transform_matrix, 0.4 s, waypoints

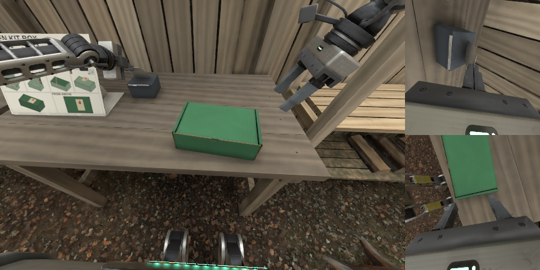R 427 -187 1019, 6 40 -91, 99 -14 0, 72. L 682 328 976, 84 -7 -54, 54 0 84, 0. Base. Head 3 48. Camera 119 3 1209, 66 3 -75, 4 -100 0
right matrix: 0.129 0.990 0.059 0.427 0.904 -0.142 0.404 -0.187 0.408 0.001 -0.913 1.019; gripper: 0.072
left matrix: 0.061 0.538 0.841 0.682 0.997 0.002 -0.073 0.328 -0.041 0.843 -0.536 0.976; gripper: 0.000
base: 0.000 0.000 0.000
head: 0.044 0.845

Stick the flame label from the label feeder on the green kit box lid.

right matrix: 0.129 0.990 0.059 0.426 0.904 -0.142 0.404 -0.187 0.409 0.001 -0.913 1.019
left matrix: 0.059 0.537 0.841 0.684 0.997 0.003 -0.072 0.328 -0.041 0.843 -0.536 1.017
